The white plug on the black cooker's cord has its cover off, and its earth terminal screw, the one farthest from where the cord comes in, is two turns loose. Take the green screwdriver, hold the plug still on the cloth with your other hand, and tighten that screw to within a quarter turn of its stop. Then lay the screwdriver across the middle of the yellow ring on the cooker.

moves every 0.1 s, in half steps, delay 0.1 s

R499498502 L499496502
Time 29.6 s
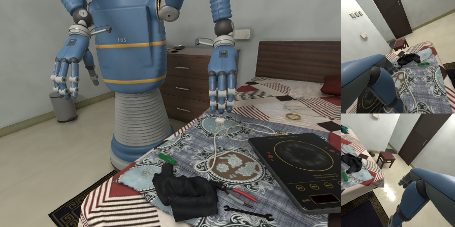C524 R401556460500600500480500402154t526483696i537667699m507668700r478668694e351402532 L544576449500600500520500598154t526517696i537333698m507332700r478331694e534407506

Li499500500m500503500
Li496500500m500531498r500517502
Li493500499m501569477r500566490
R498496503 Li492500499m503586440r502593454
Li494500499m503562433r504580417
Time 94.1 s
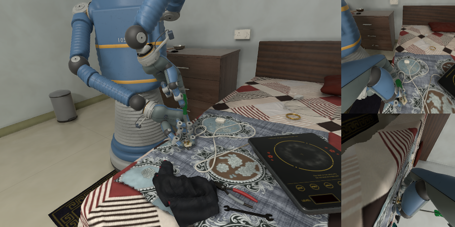C524 R511623441540540418587511548021t526542698i528605700m511572601r481569590e370543527 L508575448536588468479475406004t526446698i529403701m511428601r481431590e523432487

L499496497496452514500
L498496499497460512500
L500496500498468511500
L499496502499480506500
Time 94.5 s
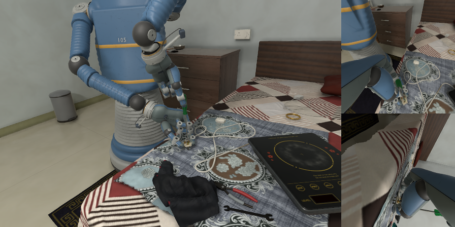C524 R511623441540540418587511548021t526542698i528605700m511572601r481569590e370543527 L508575448537590477506473404004t526446698i529403701m511428601r481431590e530435488

hold
hold
hold
L497506505494500499500
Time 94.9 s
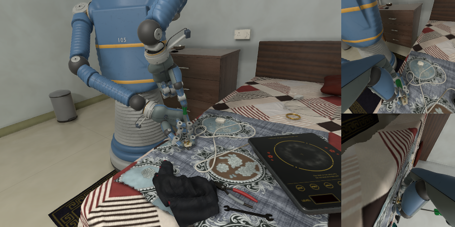C524 R511623441540540418587511548021t526542698i528605700m511572601r481569590e370543527 L508575448536591480515473405004t526446698i529403701m511428601r481431590e533435488

L497516510491500499500
L496524511489498498500
L496524511491498499500
L497516510493498500500
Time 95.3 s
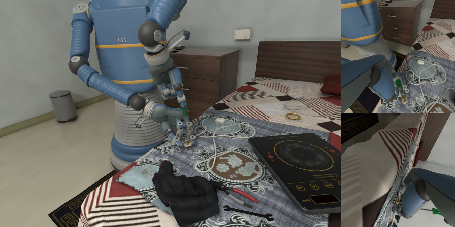C524 R511623441540540417587511548021t526542698i528605700m511572601r481569590e370543527 L508578449537590477515469406004t526446698i529403701m511428601r481431590e533435489

hold
hold
hold
hold
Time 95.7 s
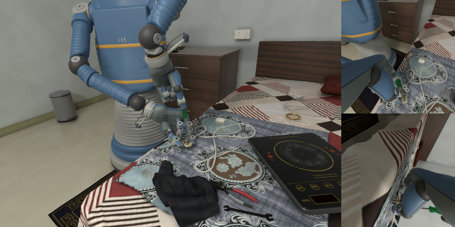C524 R511623441540540417587511548021t526542698i528605700m511572601r481569590e370543527 L507580449537589474516466407004t526446698i529403701m511428601r481431590e533435489

hold
L499498502
L499500502
L499502502
hold
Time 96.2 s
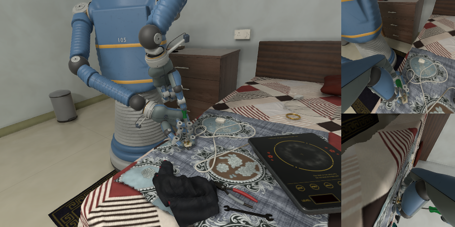C524 R511623441540540418587511548021t526542698i528605700m511572601r481569590e370543527 L507580450536590474516467407004t526446698i529403701m511428601r481431590e533435489

hold
hold
L503496502
L505496503
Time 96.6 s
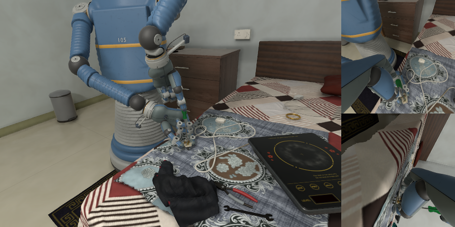C524 R511623441540540418587511548021t526542698i528605700m511572601r481569590e370543527 L507581449537589474516467407004t526446698i529403701m511428601r481431590e533436488

L508498502
L508498502
L510496503
L509496505
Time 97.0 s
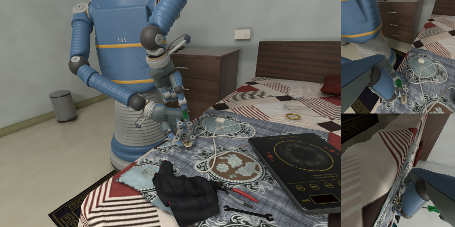C524 R511623441540540418587511548021t526542698i528605700m511572601r481569590e370543527 L509581450536590474516467407004t526446698i529403701m511428601r481431590e534436489

L507496504
hold
hold
L501496503501500498500
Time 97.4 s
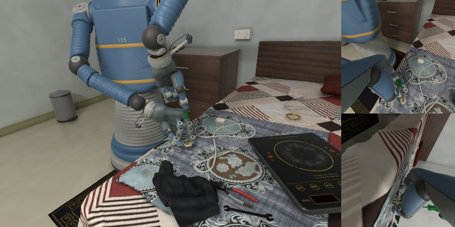C524 R511623441540540418587511548021t526542698i528605700m511572601r481569590e370543527 L510581450536590474516467407004t526446698i529403701m511428601r481431590e535435489

hold
hold
hold
L495494493503500499500
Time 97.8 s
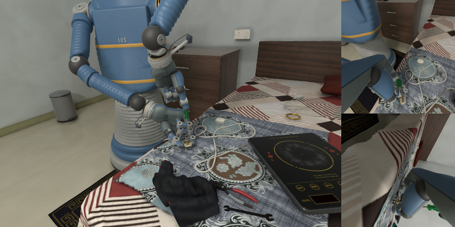C524 R511623441540540418587511548021t526542698i528605700m511572601r481569590e370543527 L510581450537590475516467407004t526446698i529403701m511428601r481431590e535436489

L490492485509500501500
L488490477513500501500
L486492476514500499500
L491494483510500499500
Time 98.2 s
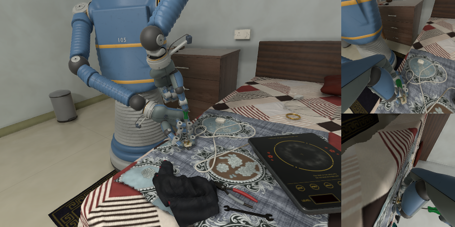C524 R511623441540540417587511548021t526542698i528605700m511572601r481569590e370543527 L509580447536591479516472405004t526446698i529403701m511428601r481431590e533438488

hold
Lt502489497i502514496
hold
hold
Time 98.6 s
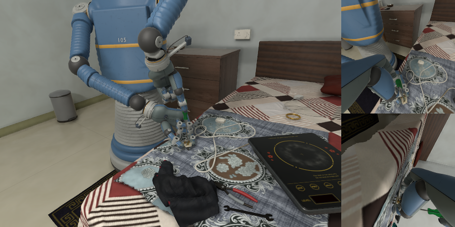C524 R511623441540540418587511548021t526542698i528605700m511572601r481569590e370543527 L508580446536591483516475404004t527446698i529404701m511428601r481431590e531441486

L499498502500504500500
L499498502499510497500
L498498503501522494500
L497498505501534491500
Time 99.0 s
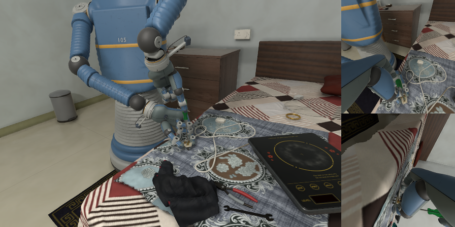C524 R511623441540540418587511548021t526542698i528605700m511572601r481569590e370543527 L508580446536591481513475404004t527446698i529404701m511428601r481431590e531441486

L496498507503542488500
L498500508501546487500
L499500509502548485500
L501500510504548486500
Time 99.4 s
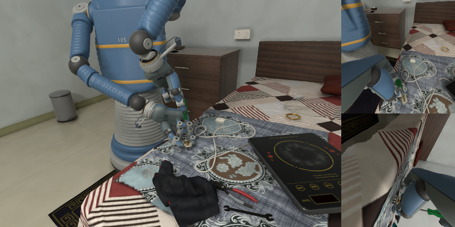C524 R511623441540540417587510548021t526542698i528605700m511572601r481569590e370543527 L508580446537589474490476404004t528446698i529404701m511428601r481431590e525439485

L502498508504548486500
L500498507503548488500
L500498507503548488500
L500500507503548488500
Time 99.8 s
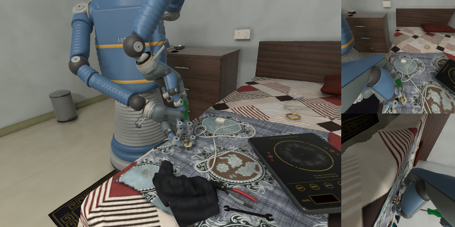C524 R511623441540540417587510548021t526542698i528605700m511572601r481569590e370543527 L508581447535587465462479410004t528446698i529404701m511428601r481431590e518436485

L502498508502548485500
L505498507502548485500t499489497
L503498506504548486500
L503498506504548486500
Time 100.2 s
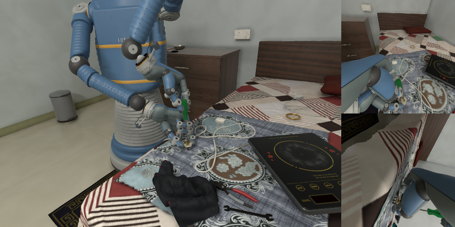C524 R511623441540540417587510548021t526542698i528605700m511572601r481569590e370543527 L509581447530585457437483424004t528446698i529404701m511428601r481431590e512433485

L503498506504548486500
L503498506503548488500
L505498507503546488500
L506498506503546488500
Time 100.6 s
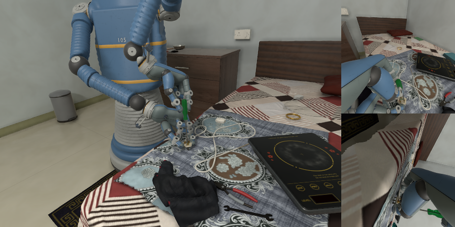C524 R511623441540540417587510548021t526542698i528605700m511572601r481569590e370543527 L509581447524584450418490444004t527446698i529404701m511428601r481431590e506430486

L506498506502546485500
L506498506502548485500
L504498505502548485500
L504498505504548486500
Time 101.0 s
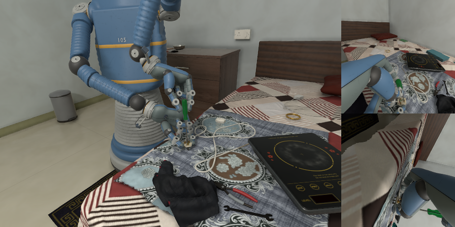C524 R511623441540540417587510548021t526542698i528605700m511572601r481569590e370543527 L510581447516583446405497468004t527446698i529404701m511428601r481431590e501428486

L505496503504546486500
L505496503504546486500
L506496501501546487500
L506496501501548487500
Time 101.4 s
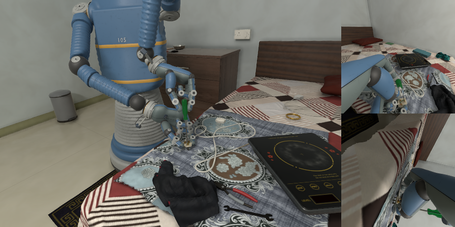C524 R511623441540540418587510548021t526542698i528605700m511572601r481569590e370543527 L510581447507583444400504494004t527446698i529404701m511428601r481431590e496427487

L506496501501548487500
L506496501502548485500
L506498501502546485500
L505496503502546485500
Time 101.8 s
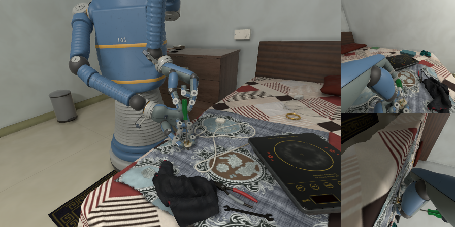C524 R511623441540540418587510548021t526542698i528605700m511572601r481569590e370543527 L511581447497583444403511522004t527446698i529404701m511428601r481431590e495428487

L504496500503546488500
L504496500503548488500
L505496499501548487500
L505496499501548487500
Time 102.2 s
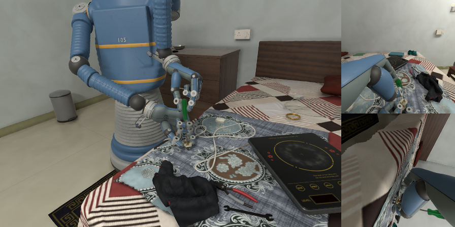C524 R511623441540540418587510548021t526542698i528605700m511572601r481569590e370543527 L511580447488584448413517547004t527446698i529404701m511428601r481431590e495429486

L504498498501546487500
L503496499501546487500
L504496498501546487500
L504496498501548487500t498489497
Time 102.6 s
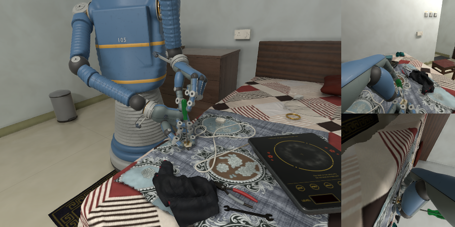C524 R511623441540540418587510548021t526542698i528605700m511572601r481569590e370543527 L511580447481586453431522568004t527446698i529404701m511428601r481431590e497430486

L505496496501548487500
L505496496501548487500
L503496495501546487500
L503496495501546487500
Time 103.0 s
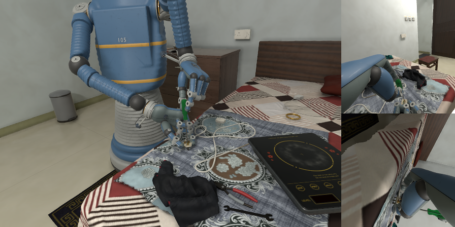C524 R511623441540540418587511548021t526542698i528605700m511572601r481569590e370543527 L512580446475588460454526585004t526446698i529404701m511428601r481431590e499430485

L502496497503542488500
L502496497502536489500
L501496498500526493500
hold
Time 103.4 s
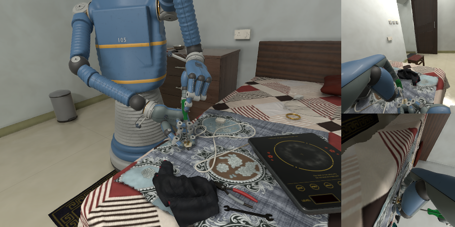C524 R511623441540540418587510548021t526542698i528605700m511572601r481569590e370543527 L512580446472590467477527593004t526446698i529404701m511428601r481431590e501430485

L498496499
hold
hold
L499494502499494502500
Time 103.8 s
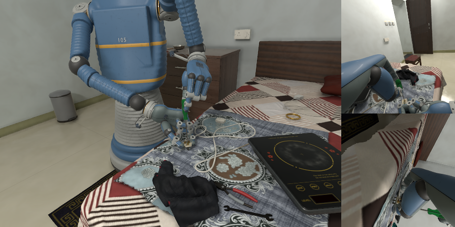C524 R511623441540540417587511548021t526542698i528605700m511572601r481569590e370543527 L512580446472590468481527594004t526446698i529404701m511428601r481431590e501430485

L498494503499488502500
L498490503499488502500
L497488505
L497482505
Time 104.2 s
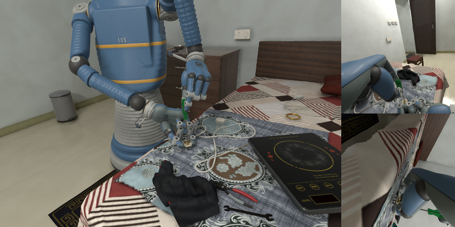C524 R511623441540540417587511548021t526542698i528605700m511572601r481569590e370543527 L512579446473590466476527593004t525446698i529404701m511428601r481431590e501430486

R498494503 L499482506500498500500
L499484506501492503500
L499488506500484504500t502489498i502514496
L497492505498472508500
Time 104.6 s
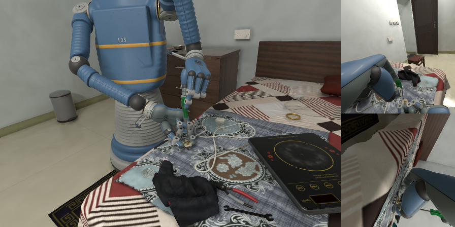C524 R511623441540540417587511548021t526542698i528605700m511572601r481569590e370543527 L512578447473590466473527592004t524446698i529404701m511428601r481431590e501428487

L496494507497462510500
L495496509497454512500
L494496510497452512500
L494496510499452513500e486500501
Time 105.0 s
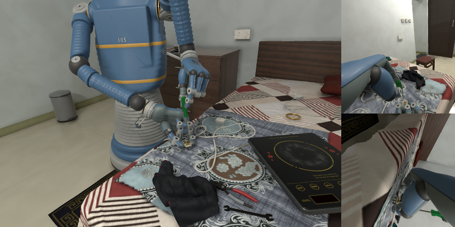C524 R511623441540540417587511548021t526542698i528605700m511572601r481569590e370543527 L512577447476588459453526584005t525447699i529405701m511428601r481431590e500427487

L494496510499452513500e483498502
L495494509499452513500t503488496i502513496e479498504
L493494508497452512500e482496503
L493494508497452512500e484494504
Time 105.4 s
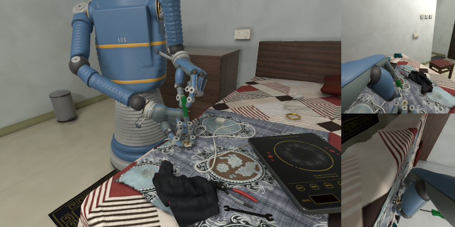C524 R511623441540540417587511548021t526542698i528605700m511572601r481569590e370543527 L512577448482586452430523567005t525447698i529405701m511428601r481431590e497427487

L491496508499452513500e488494505
L492496507499452513500e488492505
L490496506499452513500
L492496507499452513500
